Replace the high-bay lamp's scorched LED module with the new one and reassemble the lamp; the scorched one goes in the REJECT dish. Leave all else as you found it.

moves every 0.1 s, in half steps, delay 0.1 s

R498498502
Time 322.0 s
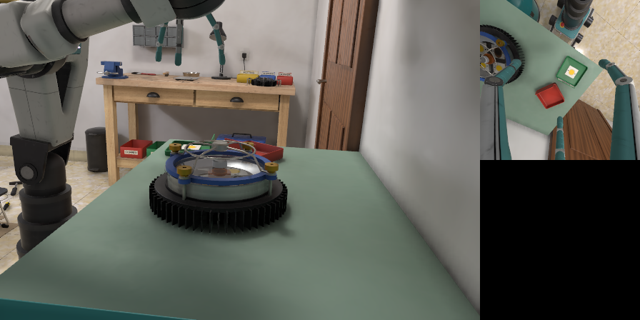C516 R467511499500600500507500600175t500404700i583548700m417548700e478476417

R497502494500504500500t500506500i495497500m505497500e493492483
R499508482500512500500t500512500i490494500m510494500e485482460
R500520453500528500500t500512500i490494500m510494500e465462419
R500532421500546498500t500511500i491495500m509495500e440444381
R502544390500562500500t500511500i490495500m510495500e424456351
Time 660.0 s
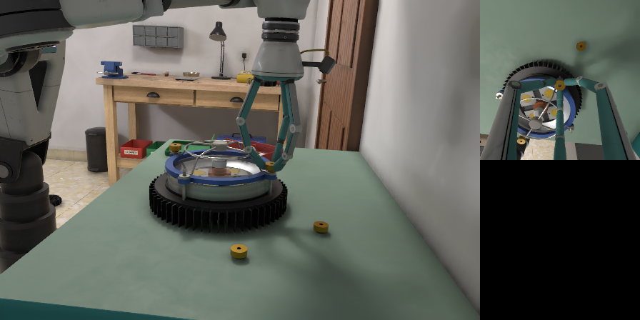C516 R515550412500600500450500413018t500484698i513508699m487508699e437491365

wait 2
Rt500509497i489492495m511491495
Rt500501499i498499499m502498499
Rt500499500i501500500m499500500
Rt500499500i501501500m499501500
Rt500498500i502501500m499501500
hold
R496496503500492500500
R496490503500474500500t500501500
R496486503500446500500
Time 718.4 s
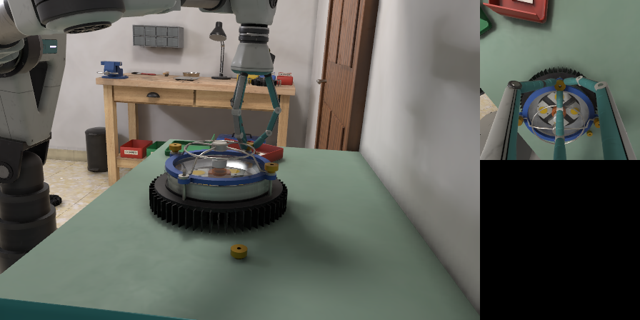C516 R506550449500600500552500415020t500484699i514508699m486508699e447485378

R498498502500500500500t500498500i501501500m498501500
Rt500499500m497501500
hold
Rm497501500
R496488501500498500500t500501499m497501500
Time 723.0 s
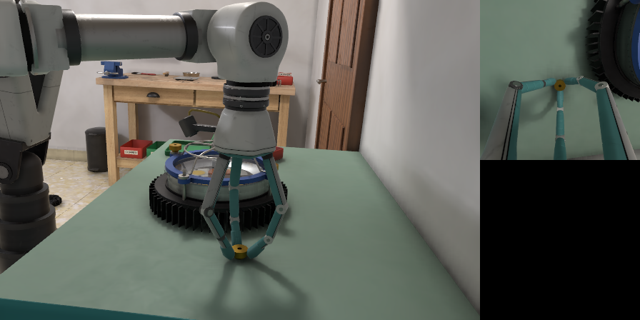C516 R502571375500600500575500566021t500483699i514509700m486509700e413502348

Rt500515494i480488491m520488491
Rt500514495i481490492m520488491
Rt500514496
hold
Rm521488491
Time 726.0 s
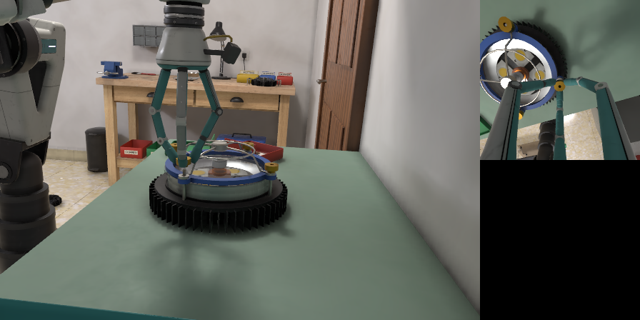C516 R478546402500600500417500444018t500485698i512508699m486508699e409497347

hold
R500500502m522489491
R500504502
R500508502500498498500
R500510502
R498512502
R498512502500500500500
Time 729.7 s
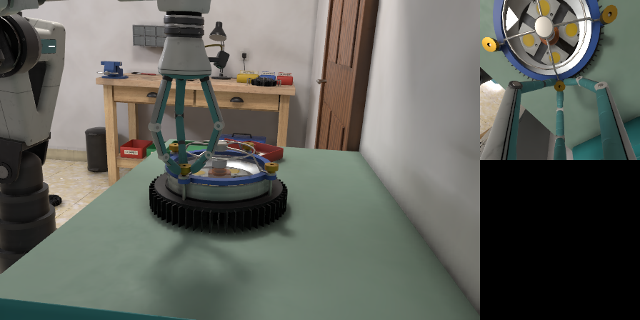C516 R479550402501600500510500400018t500485699i513508699m486508699e407493347

R498502502500556500500
hold
hold
hold
hold
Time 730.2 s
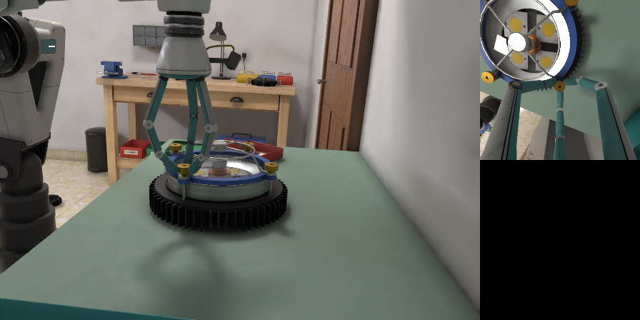C516 R479549402501600500485500401018t500485699i513508699m486508699e407493347

R498498502
hold
hold
hold
R498498502
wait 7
Rt499510497i484494495m517489493
Rt500504499i494498498m507496498
R498498502t500499500i501500500m500501500
Rt500499500i501501500m499501500
Rt500498500i501501500m499501500
Rt500498500i501501500m498501500
Ri501501500
Ri502501500
R498496502500498500500t500499500
R496490503500484500500i502501500
R496484503500462500500t500499500
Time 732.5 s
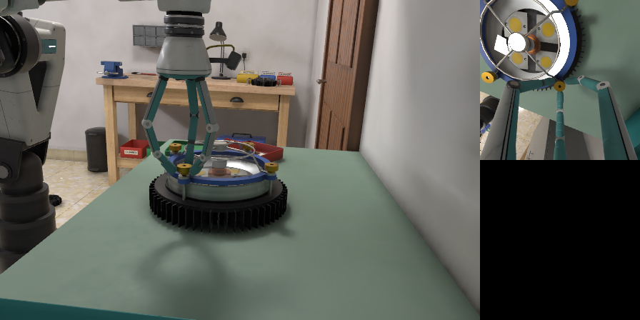C516 R479549402501600500486500401027t500481699i517510699m483510699e407493347

R497482505500426500500t500499500m499500500
R496482503498392500500
R496486503498370500500
R498490502498360500500e500500500
R498494502500356500500
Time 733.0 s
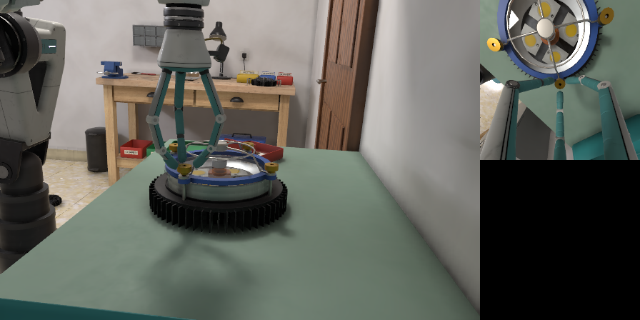C516 R479547402500600500556500417029t500479699i518511699m482510699e408493347

R498496502500356500500
R498498502500356500500
R498498502498356500500
R498496502498356498500e498504498
R496498503498356498500
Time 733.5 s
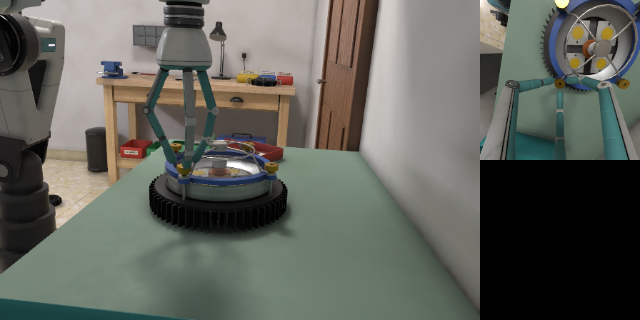C516 R479546402500600500600500496029t500479699i518511699m482510699e408494347

R498496502500356500500
R498498502498356500500
R498498502498356500500
R498498502498356500500e497508496
R496498503498356500500
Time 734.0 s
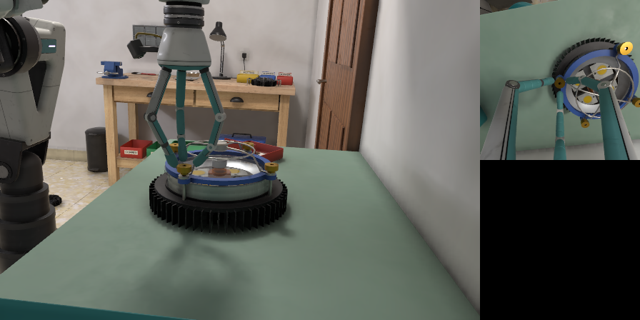C516 R479546402500600500554500584029t500479699i518511699m482510699e409495347

R498496502500356500500
R498496502500356500500e498508498
R498496502500356500500
R498498502498356498500
R498498502498356498500e498506498
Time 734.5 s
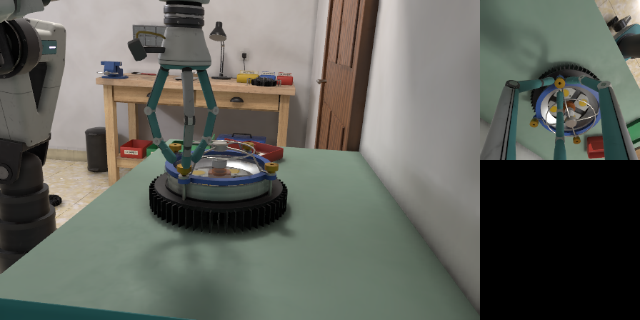C516 R479546402500600500456500590029t500479699i518511699m482510699e409497347

R498498502498356498500
R496498503498356500500
R496502503500356500500e496506499
R498506502500356500500
R498512502500356500500
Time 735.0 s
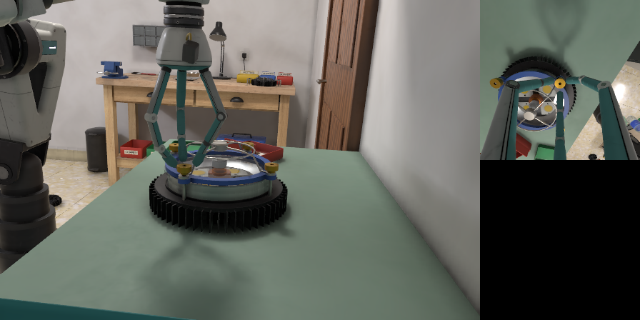C516 R479547402500600500400500497029t500479699i518511699m482510699e409498347

R498516502498362498500t500501500i499499500m502499500
R498512502498398498500t500504500i496497500m504498500
R498504502500442500500m504498500
Rt500504500i496498500m504498500
R498498502t500500501i499499500m501499500
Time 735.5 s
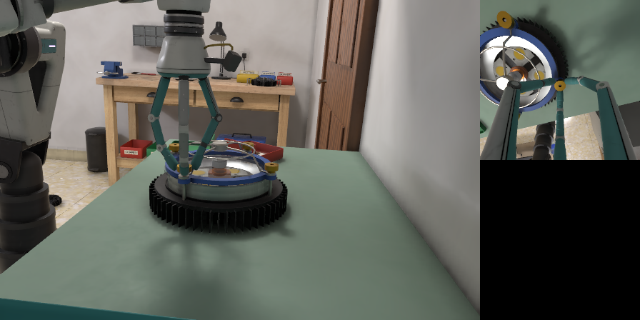C516 R479549402500600500422500437022t500482699i515509700m485509700e409500347

Rt500505498i493496497m507496497
Rt500510496i487492494m514492494
Rt500511495i486491494m515492494
R499498504500506498500t500510497
R497496505500544498500i487493495e493496497
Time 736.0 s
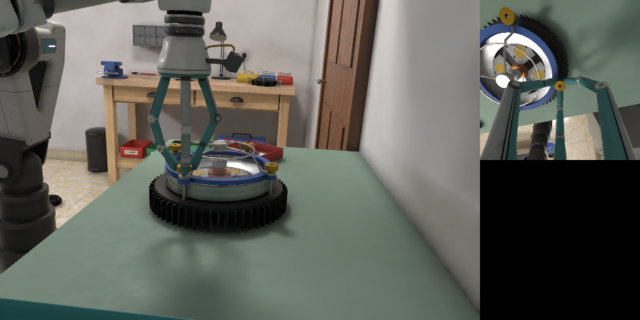C516 R479549402500600500422500437019t500484698i514508699m486508699e409500347

R496496503500588500500
R498496502500626500500i486493495m513491495
R498498502500642500500t500510497i484494495e493496497
R498496502500648500500
R498496502500648500500i484494495m514489495
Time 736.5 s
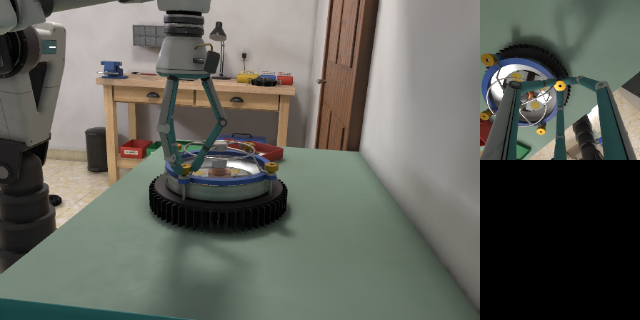C516 R479549402500600500403500523019t500484698i514507699m487509699e409498347

R498498502502648500500t500511496i483494494m514489494e494492499
R498498502502648500500i483493494
R499496504502650500500m515489494
R499498504500650500500t500511497
R499496504500650500500
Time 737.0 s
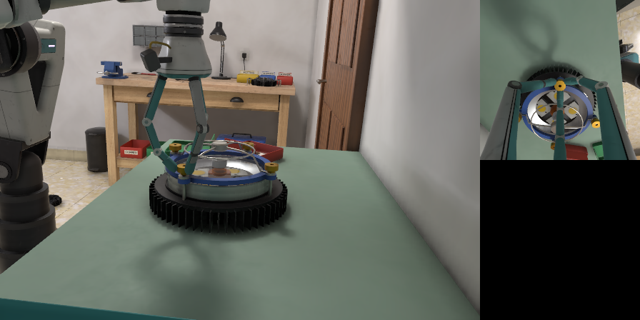C516 R479549402500600500463500593019t500485698i514507699m487508699e409497346

R499496504500648500500t500513496i481492493m517488493e496492499
R498498502502648500500t500515495i479492492m518487492
R498498502502648500500
R498498502502650500500
R498496502500650500500
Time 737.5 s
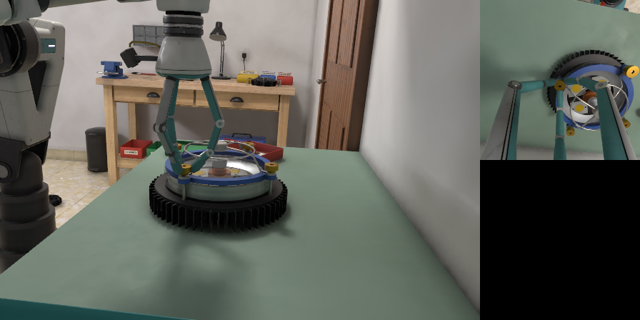C516 R479550402501600500563500577018t500484698i514507699m486508699e408496346

R498496502500648500500e496494499
R498498502500648500500
R498496502502648500500
R498498502502650500500
R498496502502650500500t500509498i486495496m513491495e493498497
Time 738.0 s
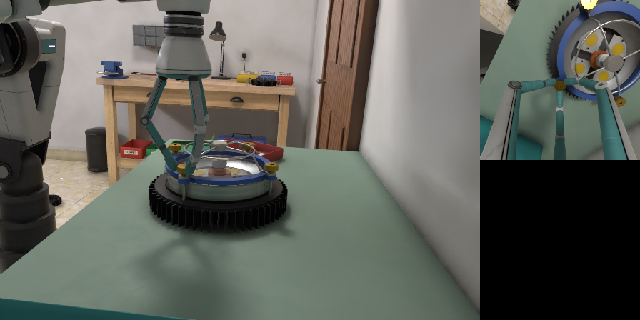C516 R479550402500600500598500482018t500485698i513508699m486508699e408495346

R498498502502650500500
R498496502500648500500t500509497
R498498502500648500500i486495495e496494499
R498498502500648500500
R498498502502644500500
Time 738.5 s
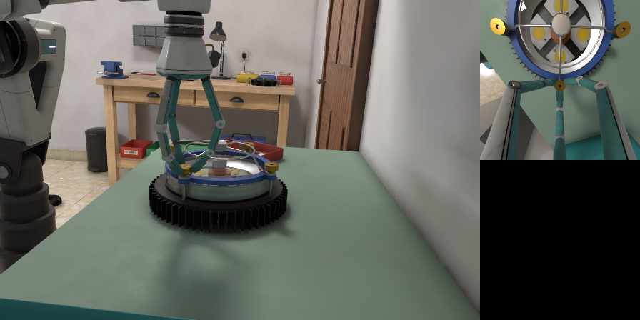C516 R479550402500600500532500405019t500484698i513508699m486508699e408494347

R496498503502606500500
R496498503500560500500
hold
hold
hold
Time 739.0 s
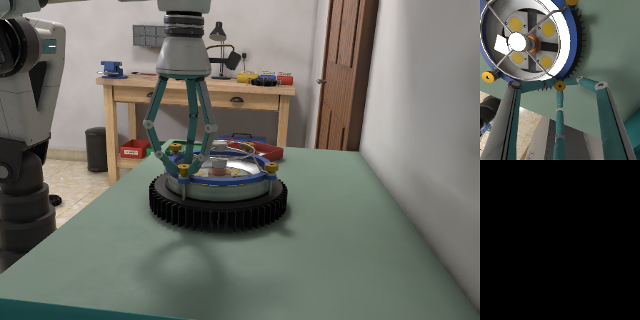C516 R479550402500600500485500401019t500485698i514508699m486508699e408494347

Rt500510497i484494494m515490494
Rt500505498i491497497m508495497
Rt500501500i499500500m501499500
Rt500499500i501500500m499500500
Rt500498500i501501500m498501500
Rt500498500i501501500m498501500
hold
R498494502500492500500
R498488502500474500500
R498484502500444500500
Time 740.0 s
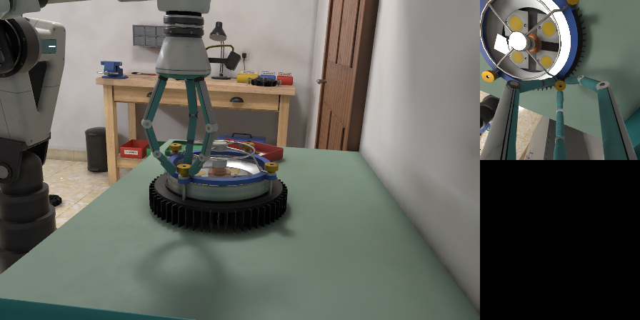C516 R479549402500600500493500400025t500482699i516510699m484510699e408494347

R498482502500408500500i501501500m499500500e498494500
R498484502500378500500t500499500m499501500
R498486502500364500500t500498501m499501500
R498492502500358500500i501500500
R498496502500356498500
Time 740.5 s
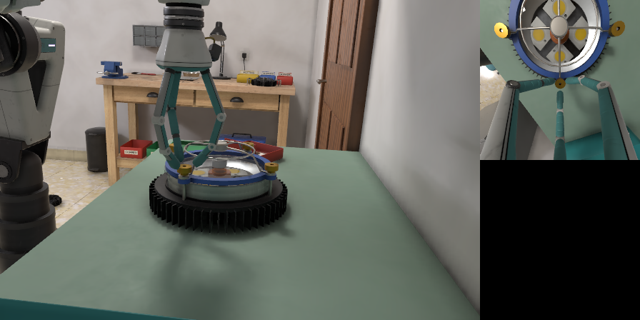C516 R478547402500600500565500424028t500480699i517510700m482510699e408494347

R498496502498356498500e498504498
R498496502498356498500
R498496502498356500500
R498498502498356500500
R498498502498356500500
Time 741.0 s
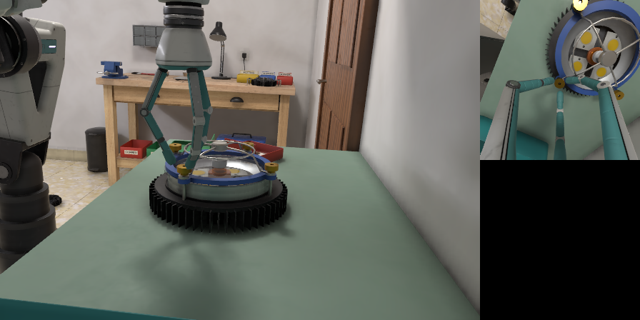C516 R479547402500600500599500517028t500480700i518510700m482511699e409495347

R498496502500356500500e500506500
R498496502500356500500
R498498502500356500500
R496498503498356500500
R498498502498356498500e498506498
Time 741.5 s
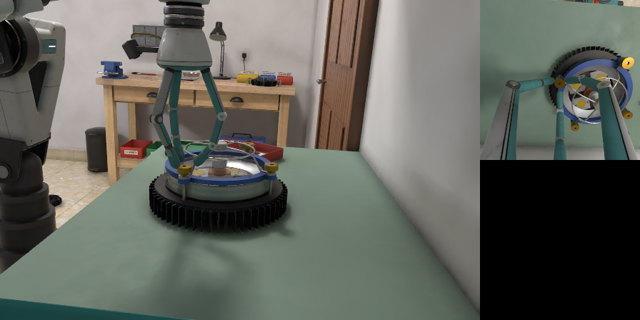C516 R479547402500600500536500593028t500480700i518510700m482511699e409496347

R498498502498356498500
R498496502498356498500
R496498503498356500500
R498498502498356500500e498504498
R498498502498356500500
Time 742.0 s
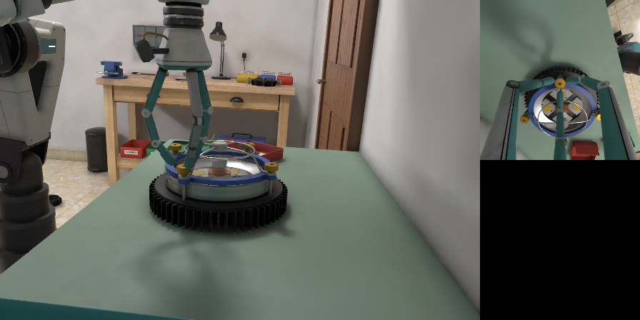C516 R479547402500600500438500579028t500480700i518510700m482511699e410497347

R498496502500356500500
R498498502500356500500
R498504502500356500500e495510497
R498510502500356498500
R498514502498356498500
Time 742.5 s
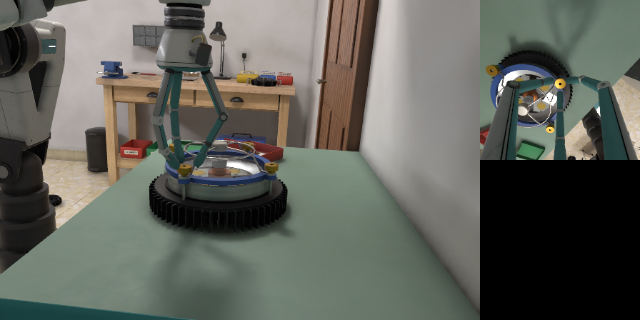C516 R479547402500600500401500487028t500480700i518510700m482511699e410499347

R498512502498378498500t500505500i496497500m504497500
R498508502498420500500
Rt500505500i496498500m504497500
R496500503t500503499i497498499m504498499
Rt500509497i489494496m512494496
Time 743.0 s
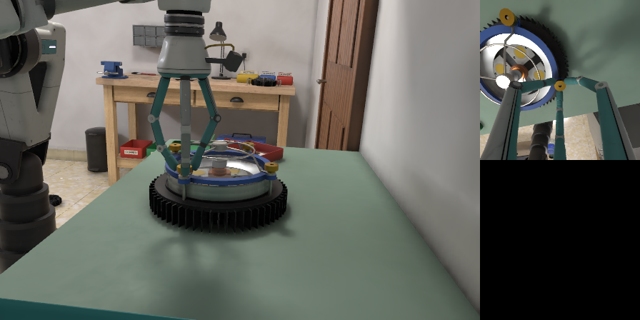C516 R479549402500600500423500436021t500484700i515508700m485508700e410500347

Rt500515494i482489492m519490492
R496498503500522500500t500516494i480488491m521489491e491498496
R496498503502566500500i480489492
R496498503502610500500i480490492
R496498503500636500500t500512496i482494494m515489494e493496497
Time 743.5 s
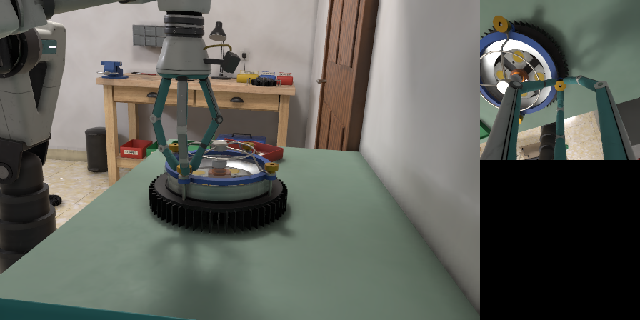C516 R479550402500600500404501471018t500485699i515505699m487509699e409500347

R498498502500646500500t500514495i479494493m517487493
R498496502500648500500t500515495i478493492m518486492
R496498503500648500500i478493492e493496497
R496498503502648500500
R497498505502648500500t500510497i485496495m512490495
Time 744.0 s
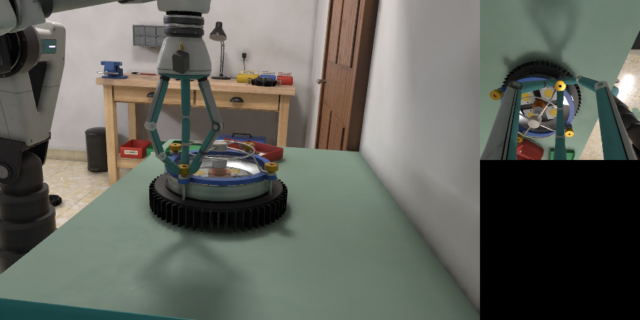C516 R479550402500600500421500561018t500485699i514506699m487508699e409499346

R499498504502650500500t500511497i484496495m513490495e496496499
R499498504500650500500t500513496i482495494m516489494
R499498504500650502500t500515495i480493493m518488493
R499498504502648500500i479493492m519487492e496492501
R499498504502648500500
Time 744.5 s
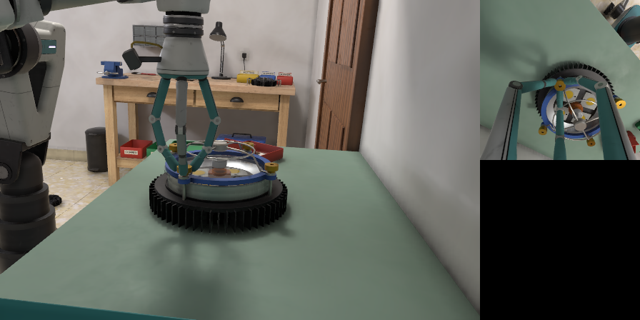C516 R478550402500600500526500597018t500485699i514507699m486508699e409498347

R499498504502648500500
R501498504500648500500
R500498502500650500500
R500498502500650500500e493494497
R500498502502650500500
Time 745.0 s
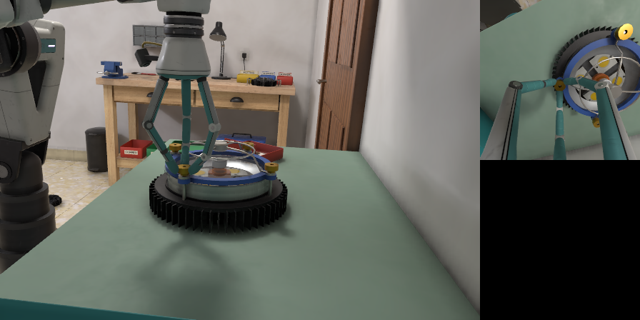C516 R478550402500600500594500534018t500485699i513507699m486507699e409497347

R500498502502648500500
R498498502502648500500
R498498502500648500500
R498498502500650500500e493496497
R498498502500650500500
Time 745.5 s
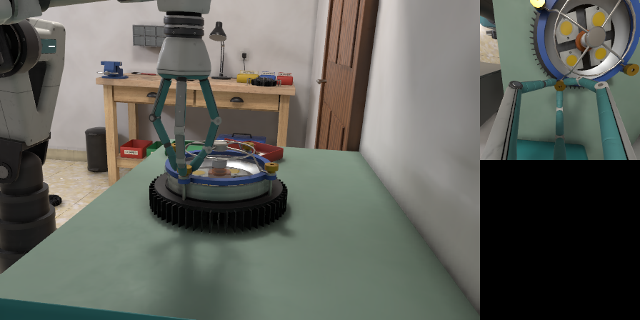C516 R479550403500600500575500434018t500485699i513507699m486507699e408496347

R498498500500648500500
R498498500500648500500
R498498500500628500500e491496496
R496498503500584500500
Rt500515495m521488491
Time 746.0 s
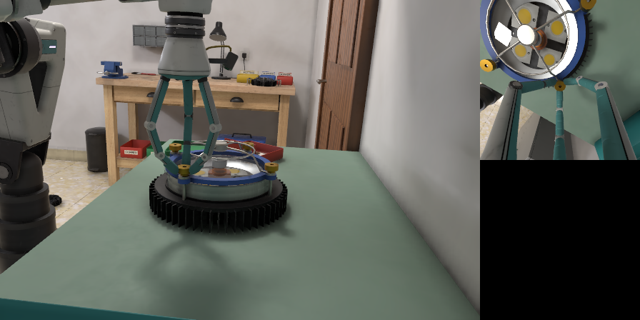C516 R479550402500600500487500401018t500485699i513507699m486508699e408494347

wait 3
Rt500512496i483494494m516489493
Rt500504499i494498498m506496498
Rt500499500i501500500m499500500
Rt500499500i501501500m499501500
Rt500498500i501501500m498501500
Rt500498500i501501500m498501500
Ri501501500
hold
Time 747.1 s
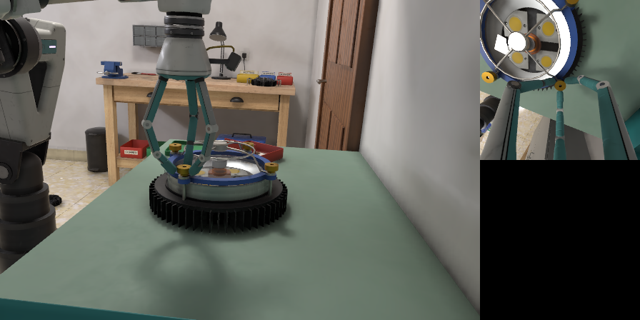C516 R478550402500600500485500401026t500482699i517509699m483510699e408494347

R498496502500498498500
R498492502500482498500t500499500i500501500m499500500
R498486502500460500500t500498500i501501500
R498482502500424500500
R500482502500392500500
R498484502500370500500e500502500
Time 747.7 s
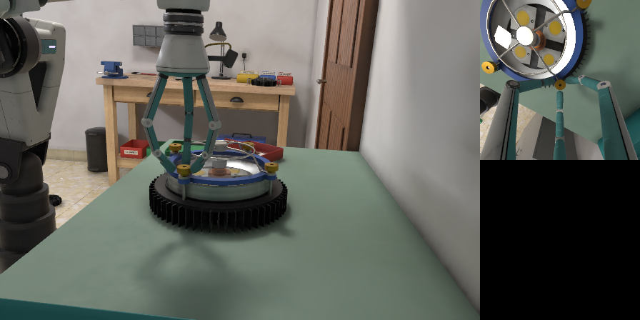C516 R479548402500600500512500401028t500480699i518510699m482510699e408494347

R498490502498360500500e500500500
R498492502498358498500
R498496502498356498500
R498496502500356500500
R498498502498356500500
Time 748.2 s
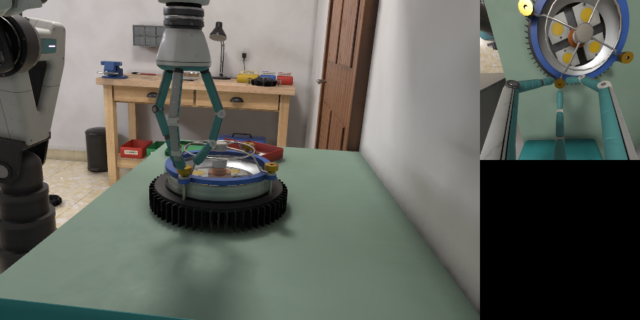C516 R479547402501600500590499456028t500480699i518510699m482510699e408495347

R498496502500356500500e498506498
R496498503498356500500
R498496502498356500500
R498498502498356500500
R498498502500356500500e498508498
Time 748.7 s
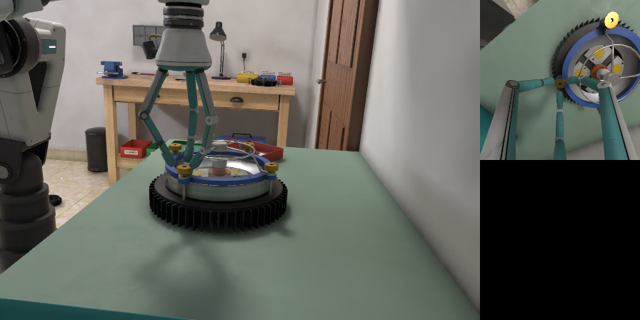C516 R479547402500600500577500563028t500480699i518510699m482510699e409496347

R498498502500356500500
R498498502500356500500
R498498502498356498500e498506498
R498498502498356498500
R496496503498356498500
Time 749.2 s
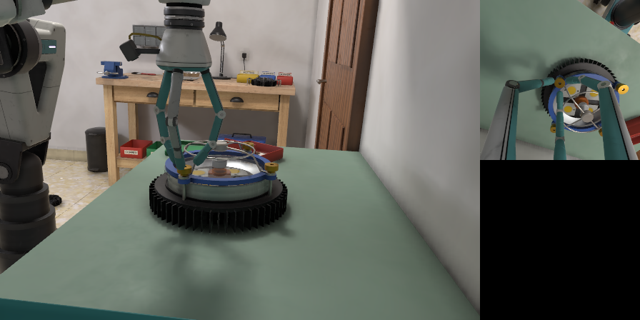C516 R479547402500600500495500600028t500480699i518510699m482510699e409497347

R496496503498356500500e498506498
R498498502498356500500
R498498502500356500500
R498498502500356500500
R498502502500356500500e495508497
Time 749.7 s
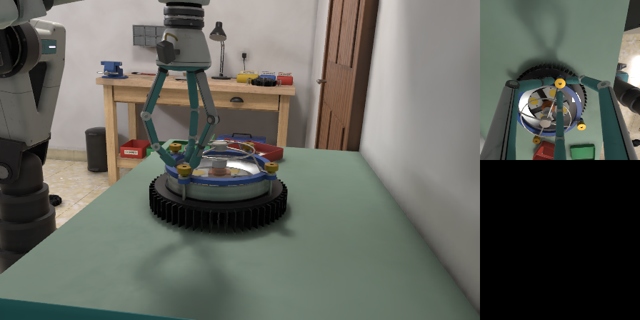C516 R479547402500600500407500538028t500480699i518510699m482510699e410499347

R498506502498356498500
R498512502498356498500
R498514502498362498500t500501500i499500500m502499500e493510497
R498512502500398500500t500504500i496498500m504498500
R496504503500442500500m504498500
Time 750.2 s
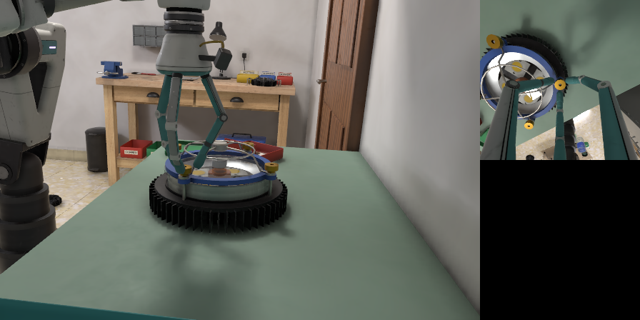C516 R479549402500600500414500450027t500480699i518510699m483509699e410500347

Rt500504500i496498500m504498500
R498498502t500501500i498499500
Rt500507497i491495496m510495496
Rt500513495i483490493m518490492
Rt500516495i480488492m521489491
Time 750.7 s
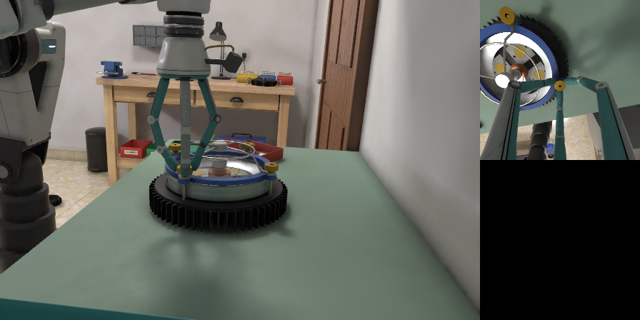C516 R479550402500600500423500436019t500484698i514508699m486508699e409500347

R498496502500506500500
R498496502500544500500t500514495
R496498503500590500500i481490492m520488491
R496498503500626500500
R498496502500642500500e493494497
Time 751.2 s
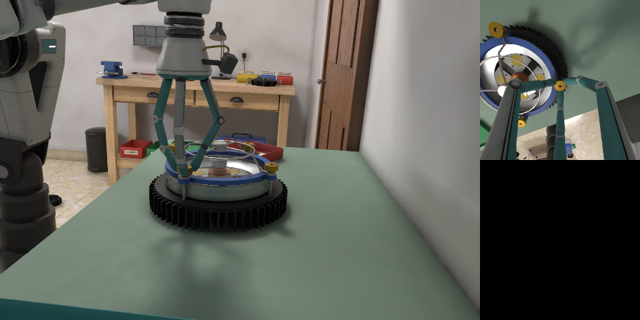C516 R479550402500600500402500481018t500485698i514506699m487508699e409501347

R498496502500646500500i480492493
R498496502500648500500
R498498502500648500500i479493492m518486492
R498498502502650500500e493498497
R498496502502650500500
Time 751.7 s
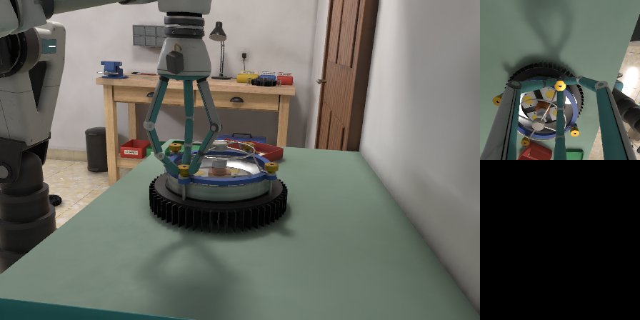C516 R479550402500600500428500569018t500485698i514507699m487508699e409499347

R499496504500650500500
R499496504500648500500e496494499
R499496504500648500500
R499496504500648500500
R499498504502648500500
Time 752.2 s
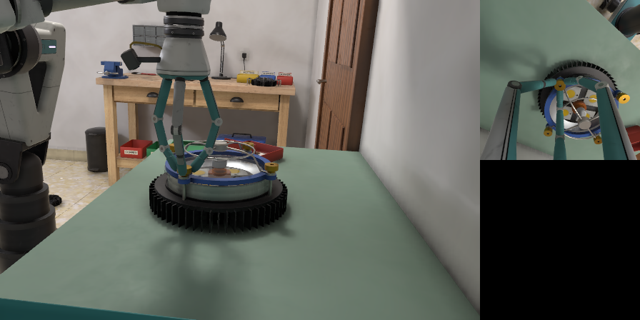C516 R479550402500600500525500597018t500485698i514507699m486507699e409498347

R498498502502650500500e494494499
R498496502502650500500
R498496502500650500500
R498498502500648500500
R498498502500648500500e496496499
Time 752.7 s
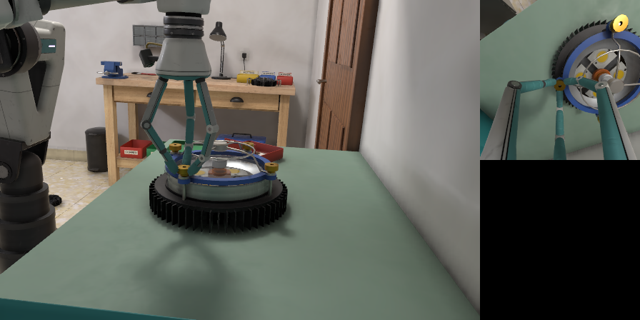C516 R479550402500600500597500524018t500484698i513507698m486507699e409497346

R498496502500648500500
R498496502502650500500
R498498502500650500500
R498496502500650500500e493494497
R498496502500648500500
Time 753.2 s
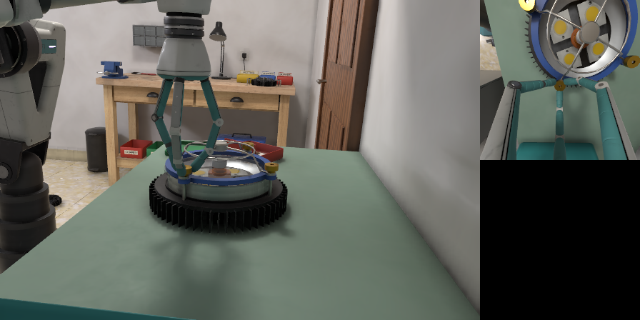C516 R479550402500600500568500427018t500485698i513507698m486507699e409496347

R498496502502648500500
R496498503502644500500
R496498503500606500500
R496496503500560500500
hold
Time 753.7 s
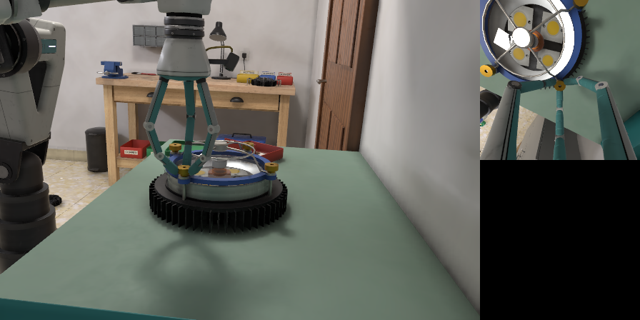C516 R479550402500600500487500401018t500485698i513507698m486507699e408496346

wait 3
Rt500507498i489496497m511493496
Rt500501500i499500500m501499500
Rt500499500i501500500m499500500
R498498502t500499500i501500500m499500500
Rt500499499i500500499m499500499
Rm499500500
R498494502500492500500
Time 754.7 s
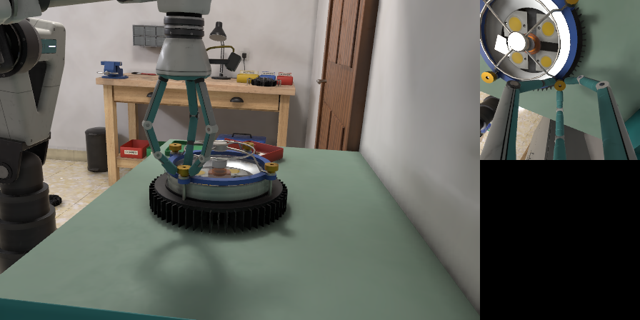C516 R479550402500600500485500401023t500482698i516508698m484508699e408496346

R498488502500474500500
R498484502500442500500e496492499
R498482502498406498500
R498484502498378498500t500500501i501501501m499501500
R496488503498362498500t500499501i502501501
